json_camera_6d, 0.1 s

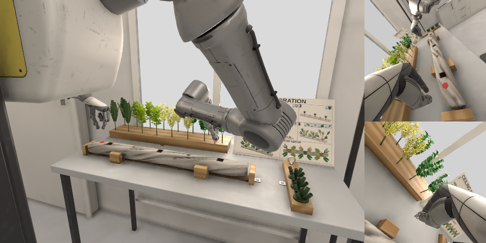R 143 63 917, 32 94 13, 37 -25 90, 0, tips 18 45 134, 19 54 135, 7 48 68, -11 47 60. L -403 24 1056, 0 96 27, -100 -1 3, 1, tips 16 -38 135, 17 -63 136, 7 -47 80, -11 -44 72. Base. Camera 397, 0 -96 -27
{"right": {"position": [0.143, 0.063, 0.917], "rotation": [-0.873, 0.239, 0.425, 0.366, -0.254, 0.895], "gripper": 0.000, "thumb": [0.018, 0.045, 0.134], "index": [0.019, 0.054, 0.135], "middle": [0.007, 0.048, 0.068], "ring": [-0.011, 0.047, 0.060]}, "left": {"position": [-0.403, 0.024, 1.056], "rotation": [-0.031, 0.271, -0.962, -1.000, -0.006, 0.030], "gripper": 0.001, "thumb": [0.016, -0.038, 0.135], "index": [0.017, -0.063, 0.136], "middle": [0.007, -0.047, 0.080], "ring": [-0.011, -0.044, 0.072]}, "base": [0.000, 0.000, 0.000]}

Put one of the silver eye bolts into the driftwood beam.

{"right": {"position": [0.090, 0.058, 0.930], "rotation": [-0.867, 0.236, 0.438, 0.381, -0.252, 0.890], "gripper": 0.000, "thumb": [0.019, 0.066, 0.125], "index": [0.022, 0.032, 0.125], "middle": [0.007, 0.048, 0.068], "ring": [-0.011, 0.046, 0.060]}, "left": {"position": [-0.403, 0.024, 1.056], "rotation": [-0.031, 0.271, -0.962, -1.000, -0.007, 0.030], "gripper": 0.001, "thumb": [0.016, -0.038, 0.134], "index": [0.017, -0.064, 0.136], "middle": [0.007, -0.047, 0.081], "ring": [-0.011, -0.044, 0.072]}, "base": [0.000, 0.000, 0.000]}
